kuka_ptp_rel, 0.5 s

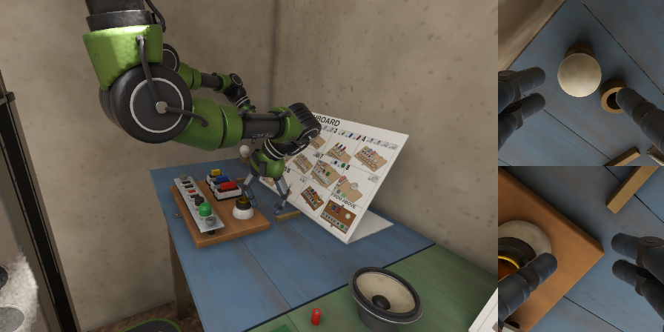R joints -8 3 82 35 -105 61, 430 -112 883, 0 1 -100, 64 -77 -1, 42, tips 0 -28 144, 12 32 147, -12 32 146. L joints 19 27 55 40 -74 97, 636 340 925, 0 0 -100, 57 -82 0, 55, tips 0 37 146, 12 -35 146, -12 -36 147. Torso joints 806. Base. Camera 73 -599 1226, 49 79 -36, 85 -52 3

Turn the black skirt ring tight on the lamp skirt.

R: PTP_REL {A1 -5.48, A2 -2.96, A3 3.03, A4 1.65, A5 2.98, A6 4.74}
R: GRIP(50.3)
R: SET_thumb({thumb_x 0.0, thumb_y -5.5, thumb_z 0.7})
L: PTP_REL {A1 -0.02, A2 0.65, A3 -1.32, A4 0.09, A5 0.41, A6 -0.33}
L: GRIP(55.1)
SET_base({forward -0.2, left -0.3, turn_left -0.02})
